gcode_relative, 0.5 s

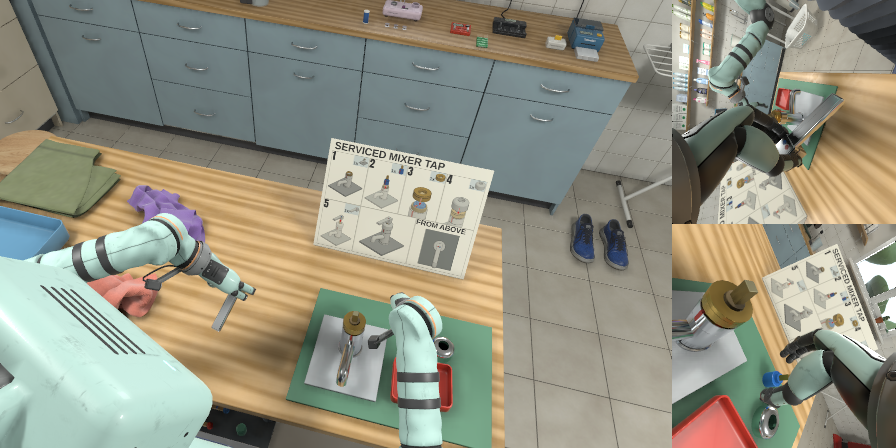R 495 -269 134, 8 -18 -98, 95 32 2, 52, tips 13 9 105, 17 74 106, 4 74 105. L 432 69 211, 41 -10 -91, 24 97 0, 19, tips 13 -22 104, 17 -54 106, 3 -54 105. Base. Camera -51 -203 1001, 67 11 -74, 23 -97 6

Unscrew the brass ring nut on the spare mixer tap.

T1 G91 G1 X-15.2 Y71.0 Z36.8 A8.2 B2.2 C-45.1 S57.1
T1 M100 (index) -0.5 0.3 1.0
T2 G91 G1 X0.1 Y0.6 Z-0.1 A0.0 B0.0 C0.0 S4.4
